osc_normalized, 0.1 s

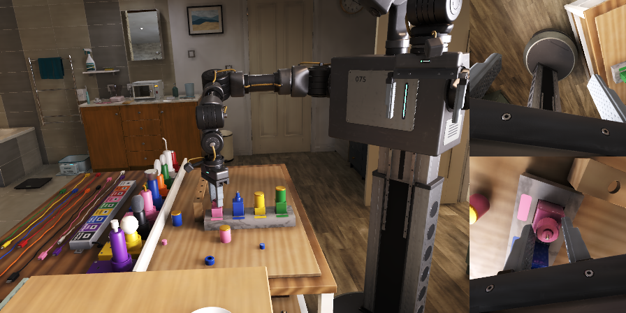R 508 -346 96, 0 0 -100, -16 -99 0, 35. L 380 220 432, 0 0 -100, 23 -97 0, 110. Base. Camera 1113 508 580, -60 -74 -30, -77 64 -5

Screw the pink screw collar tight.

[0.000, 0.000, 0.000, 0.001, 0.001, 0.325, 0.26, 0.000, 0.000, 0.000, 0.000, 0.000, 0.000, -1.00, 0.000, 0.000, 0.000]
